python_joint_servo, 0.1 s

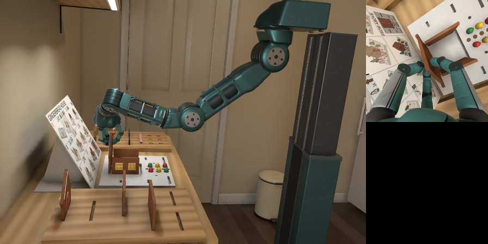R joints -10 43 64 -57 -83 -132, 640 -57 135, 1 -43 -90, -64 69 -33, 3, tips 0 -6 153, 14 8 152, -6 4 152. Torso joints 726. Base. Camera 350 1161 513, 1 -97 -22, -100 -3 7
arm.servo_j([-0.175, 0.758, 1.116, -0.994, -1.448, -2.302])
arm.gripper.move(0.003)
arm.move_thumb(0.000, -0.006, 0.153)
arm.move_index(0.014, 0.008, 0.152)
arm.move_middle(-0.006, 0.004, 0.152)
torso.move(0.726)
base.move(0.000, 0.000, 0.000)

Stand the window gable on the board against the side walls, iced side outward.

arm.servo_j([-0.175, 0.755, 1.102, -0.996, -1.439, -2.288])
arm.gripper.move(0.000)
arm.move_thumb(0.000, 0.008, 0.145)
arm.move_index(-0.002, -0.001, 0.143)
arm.move_middle(0.008, -0.005, 0.142)
